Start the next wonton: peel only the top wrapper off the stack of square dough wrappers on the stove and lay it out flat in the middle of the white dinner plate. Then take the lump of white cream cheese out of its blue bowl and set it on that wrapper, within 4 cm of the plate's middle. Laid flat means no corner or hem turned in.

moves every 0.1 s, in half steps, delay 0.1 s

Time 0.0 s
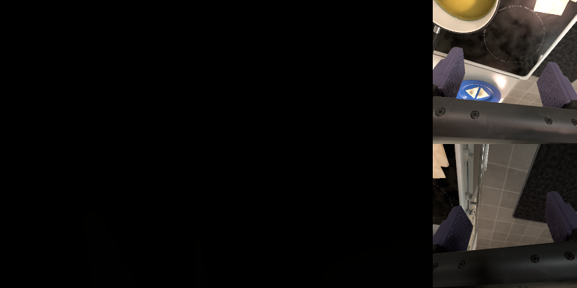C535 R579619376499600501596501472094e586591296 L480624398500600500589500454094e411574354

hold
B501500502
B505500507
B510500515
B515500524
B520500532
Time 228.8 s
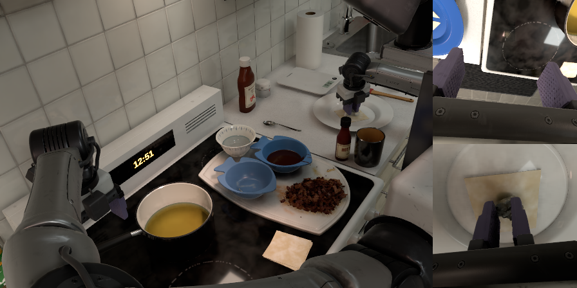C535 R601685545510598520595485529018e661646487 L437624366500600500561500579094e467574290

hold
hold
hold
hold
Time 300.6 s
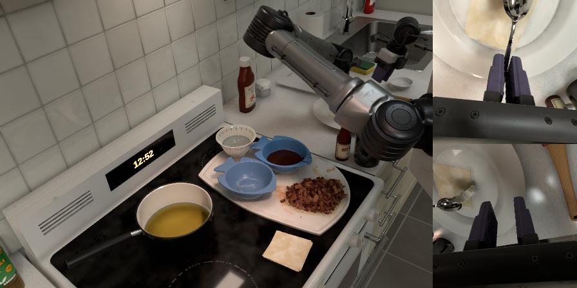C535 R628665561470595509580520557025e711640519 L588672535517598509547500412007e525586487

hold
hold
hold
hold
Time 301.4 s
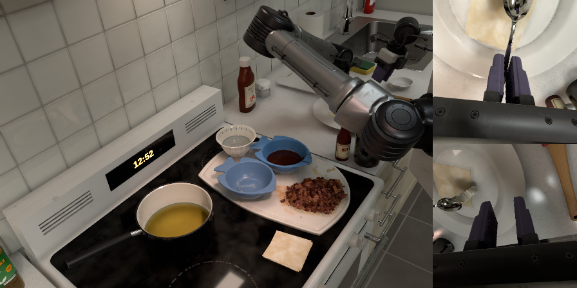C535 R628665561470595509580520557025e711640519 L588672535517598509547500412007e525586487

hold
hold
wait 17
R496500492 L493500495
R490500486 L487502491
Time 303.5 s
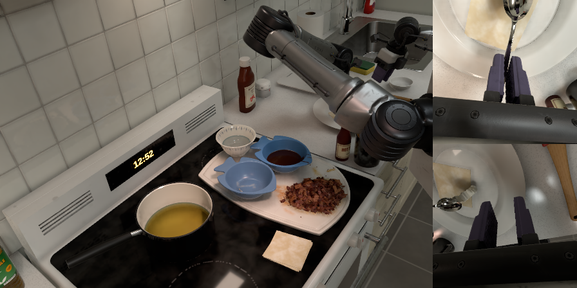C535 R628665561470595509580520557025e711640519 L588672535517598509547500412007e525586486

R486500481 L482504488
R484500482 L482502488
R485500483 L482502490
R485500483 L484502491
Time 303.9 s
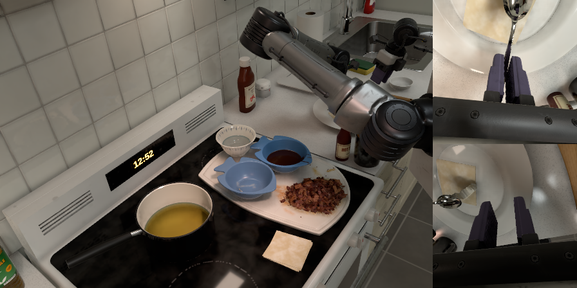C535 R625665557470595509580520557025e710640519 L585672533517598509547500412007e522586484

R488500482 L483502489
R488500482 L483502489
L483502489
R498500496 L485502490e485508487
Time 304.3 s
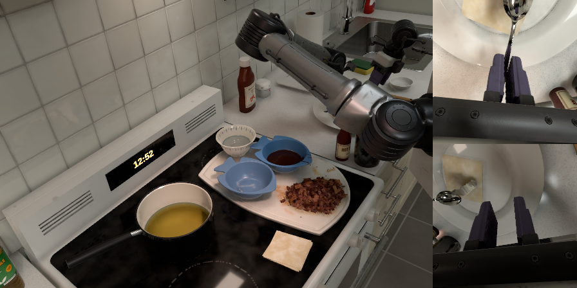C535 R622665554470595509580520557025e709641519 L581673531517598509547500412007e519586481

R500500500 L488502492
L492504494
L495504497
L496506499
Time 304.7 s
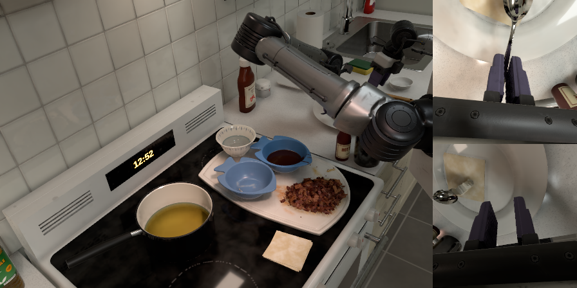C535 R622665553470595509580520557025e709641519 L579673529517598509547500412007e517587480

L498508499
L498508499
L500508500
L500508500
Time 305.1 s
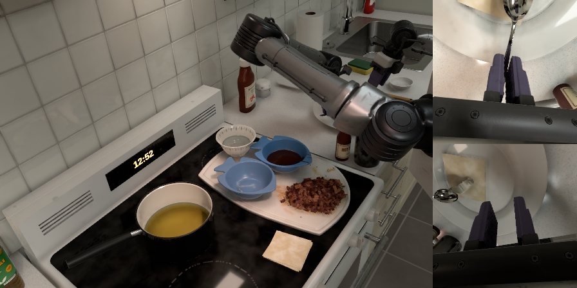C535 R622665553470595509580520557025e709641519 L579675529517598509547500412007e517588480

L500508500
L501508498
L501508498
L501508498
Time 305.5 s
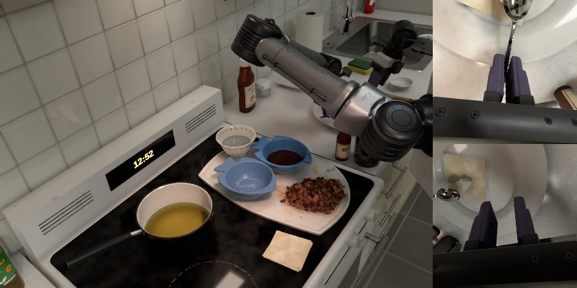C535 R622665554470595509580520557025e709641519 L579677529517598509547500412007e517588481

L499508497
L499508497
hold
hold
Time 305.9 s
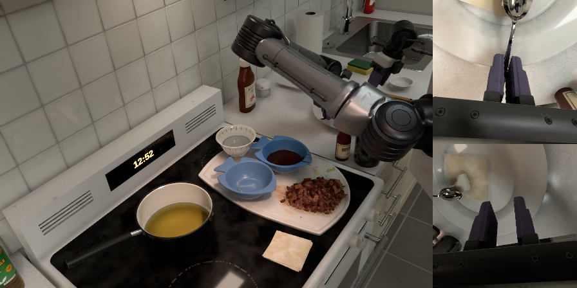C535 R622665553470595509580520557025e709641519 L579678528517598509547500412007e517589481

hold
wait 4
R482504498496498509500 L500502500
R464508492490498518500 L500504500
R449512489486498524500 L500504500
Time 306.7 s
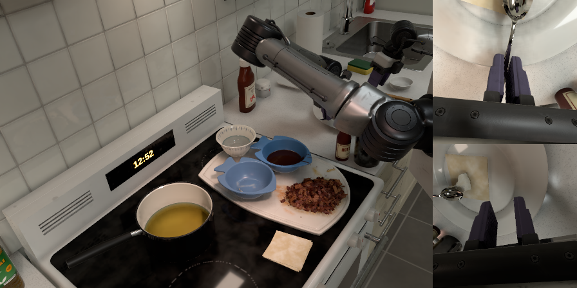C535 R620665553466594507579525557025e708643519 L579678528517598509547500412007e517589481

R443512488486496527500 L500504500
R443514488485496529500 L500504500
R441512487485496529500 L500504500
R447514488485498529500 L500504500
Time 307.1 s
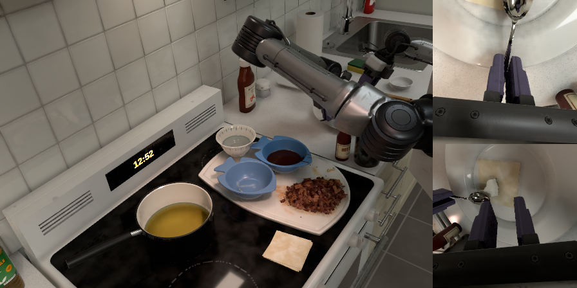C535 R609668551449586496571544555025e702650517 L579679528517598509547500412007e517589481

R450514488484498530500 L500504500
R453518487485498529500
R453522487489498527500
R459524489493498522500
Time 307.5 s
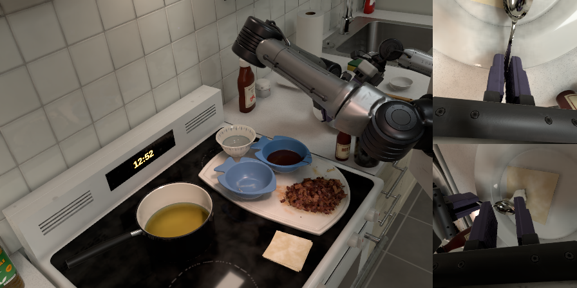C535 R599671549435575487560562551025e698656515 L579680528517598509547500412007e518590482

R468522490492498519500
R482512495
R494504498499500504500
hold
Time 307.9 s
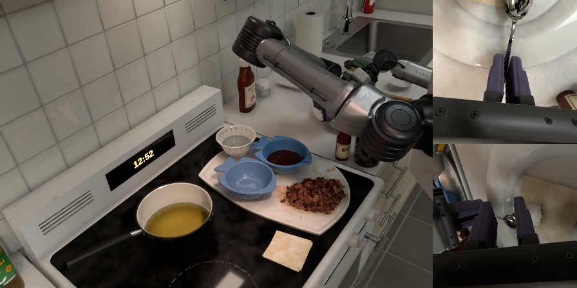C535 R592675547426565483551571548025e694662512 L579680528517598509547500412007e518590482

hold
hold
R499506497
R496512495
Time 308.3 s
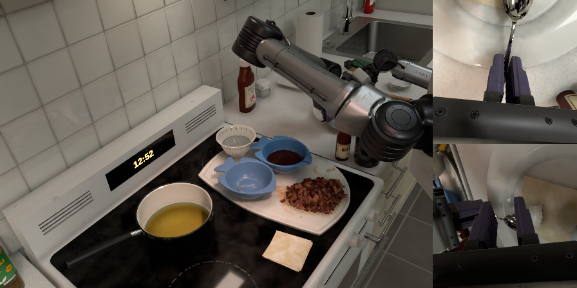C535 R593675547425565483551571548025e694663512 L579680528517598509547500412007e518590482

R496516492
R496514492
R496514495
R498512499
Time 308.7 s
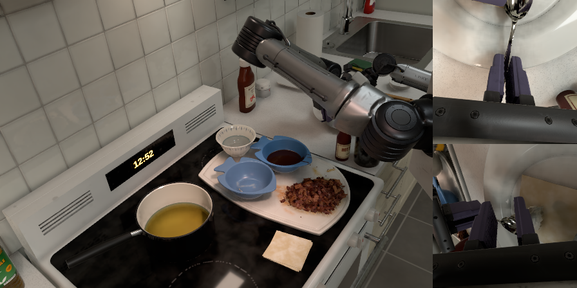C535 R592678545425565483551571548025e694664511 L579680528517598509547500412007e518590482

R498510499
R500506500
R500506500
R500506500
